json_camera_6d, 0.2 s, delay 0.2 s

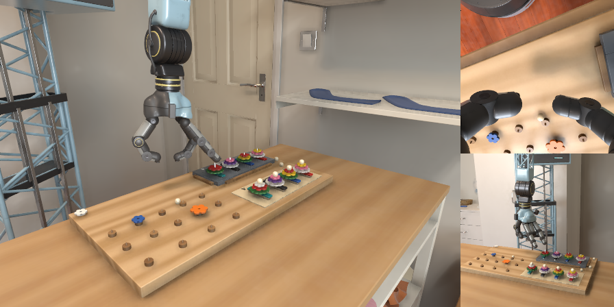R -161 17 785, -7 96 29, 93 -4 36, 31, tips 0 -28 158, 30 124 157, 0 26 160, -30 122 159. Camera 373, -1 -95 -32
{"arm": {"position": [-0.161, 0.017, 0.785], "rotation": [-0.353, -0.293, 0.888, 0.933, -0.042, 0.357], "gripper": 0.031, "thumb": [0.000, -0.028, 0.158], "index": [0.030, 0.124, 0.157], "middle": [0.000, 0.026, 0.160], "ring": [-0.030, 0.122, 0.159]}}

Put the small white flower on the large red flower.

{"arm": {"position": [-0.242, 0.045, 0.733], "rotation": [-0.611, -0.251, 0.751, 0.791, -0.164, 0.590], "gripper": 0.032, "thumb": [0.000, -0.028, 0.158], "index": [0.030, 0.124, 0.157], "middle": [0.000, 0.027, 0.160], "ring": [-0.030, 0.126, 0.156]}}
